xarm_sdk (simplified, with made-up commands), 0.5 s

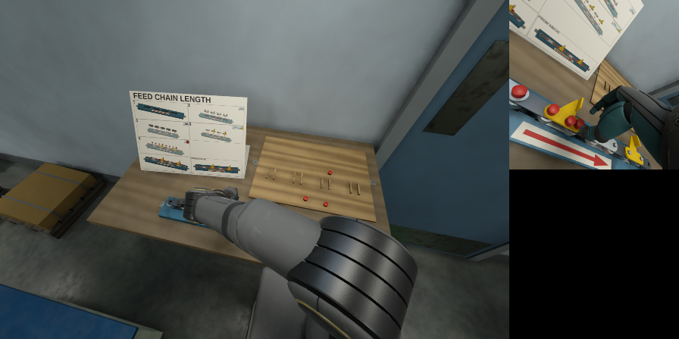R 304 324 939, 0 1 -100, 97 -24 0, 16, tips 13 20 105, 13 60 106, 5 37 62. Base. Head 13 50. Camera 14 177 1503, 62 14 -77, 23 -97 0
arm.set_servo_cartesian([304.3, 324.1, 939.1, -179.9, -0.3, 76.1])
arm.set_gripper_position(165)
arm.move_thumb(12.8, 19.9, 104.5)
arm.move_index(13.0, 59.5, 105.7)
arm.move_middle(5.2, 36.7, 61.7)
base.move(0.0, 0.0, 0.0)
head.move(13.1, 50.3)

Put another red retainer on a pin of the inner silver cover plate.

arm.set_servo_cartesian([389.7, 256.5, 947.7, -179.9, -0.2, 93.4])
arm.set_gripper_position(171)
arm.move_thumb(12.9, 19.3, 104.5)
arm.move_index(12.9, 59.8, 105.6)
arm.move_middle(5.1, 36.8, 61.9)
